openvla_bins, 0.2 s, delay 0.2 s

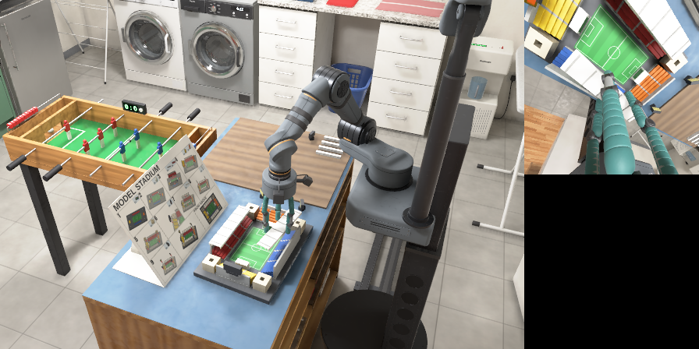R 48 157 1563, -1 80 60, -84 -34 43, 60. Base. Camera 1173, 1 -80 -60

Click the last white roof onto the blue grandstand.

129 134 127 128 125 126 101 128 128 128
